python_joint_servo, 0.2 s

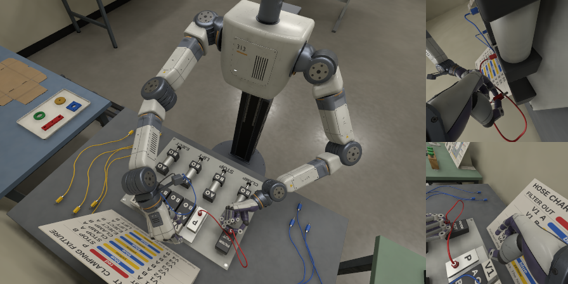R joints 74 3 -69 36 92 -55 -13, 708 54 150, -23 26 -94, 75 66 0, 21, tips 15 22 124, 15 72 125, 6 43 74, -10 40 66, -22 40 59. L joints 15 42 -39 99 -9 -9 -24, 618 196 81, 94 16 -29, -19 98 -8, 2, tips 18 -34 107, 18 -57 108, 6 -45 63, -10 -43 56, -22 -42 51. Torso joints 764. Base. Camera 814 210 897, -51 -26 -82, -50 87 3
right.servo_j([1.284, 0.051, -1.206, 0.631, 1.605, -0.968, -0.226])
right.gripper.move(0.021)
right.move_thumb(0.015, 0.022, 0.124)
right.move_index(0.015, 0.072, 0.125)
right.move_middle(0.006, 0.043, 0.074)
right.move_ring(-0.010, 0.040, 0.066)
right.move_little(-0.022, 0.040, 0.059)
left.servo_j([0.260, 0.730, -0.687, 1.736, -0.164, -0.156, -0.416])
left.gripper.move(0.002)
left.move_thumb(0.018, -0.034, 0.107)
left.move_index(0.018, -0.057, 0.108)
left.move_middle(0.006, -0.045, 0.063)
left.move_ring(-0.010, -0.043, 0.056)
left.move_little(-0.022, -0.042, 0.051)
torso.move(0.764)
base.move(0.000, 0.000, 0.000)

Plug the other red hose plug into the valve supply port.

right.move_middle(0.007, 0.044, 0.074)
right.move_little(-0.021, 0.040, 0.059)
left.servo_j([0.253, 0.720, -0.683, 1.717, -0.169, -0.139, -0.417])
left.gripper.move(0.000)
left.move_thumb(0.018, -0.045, 0.101)
left.move_index(0.021, -0.045, 0.102)
left.move_little(-0.021, -0.042, 0.051)
